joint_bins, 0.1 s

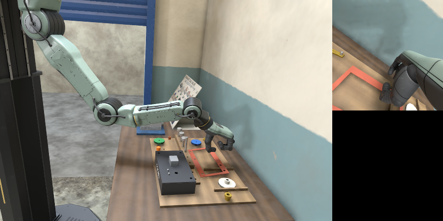R joints -5 33 72 16 -63 -19, 801 133 867, 11 9 -99, 91 38 14, 15, tips 22 33 128, 23 80 130, 8 52 89, -14 49 80. Torso joints 629. Base. Camera 748 -782 1343, -20 92 -32, 97 23 7

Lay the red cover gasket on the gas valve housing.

128 128 126 128 129 128 33 128 128 128 128 128 128 128 128 128 128 128 128 128 128 128 128
